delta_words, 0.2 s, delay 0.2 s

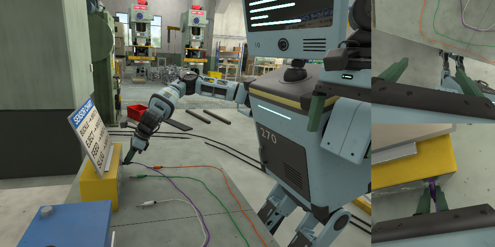R -228 453 820, -47 88 -10, -21 0 98, 13. L 287 133 363, 0 100 0, -28 0 96, 110. Base. Camera 1374, 1 32 95, 100 -5 0

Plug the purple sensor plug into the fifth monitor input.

R left 2 near 1 tipleft 1 open 15 L left 2 near 1 tipaway 0 B500500500
